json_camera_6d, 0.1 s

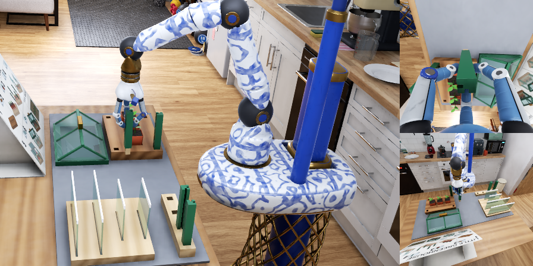R -233 -35 1795, -11 89 45, -97 -20 16, 11, tips 0 -20 146, 16 9 146, -2 1 143. Base. Camera 1873, 12 -88 -46
{"arm": {"position": [-0.233, -0.035, 1.795], "rotation": [-0.226, 0.422, -0.878, -0.968, -0.197, 0.155], "gripper": 0.011, "thumb": [0.000, -0.020, 0.146], "index": [0.016, 0.009, 0.146], "middle": [-0.002, 0.001, 0.143]}, "base": [0.000, 0.000, 0.000]}

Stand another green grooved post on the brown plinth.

{"arm": {"position": [-0.260, -0.053, 1.830], "rotation": [-0.219, 0.427, -0.877, -0.969, -0.200, 0.144], "gripper": 0.000, "thumb": [0.000, -0.012, 0.142], "index": [0.008, -0.001, 0.141], "middle": [0.000, 0.000, 0.143]}, "base": [0.000, 0.000, 0.000]}
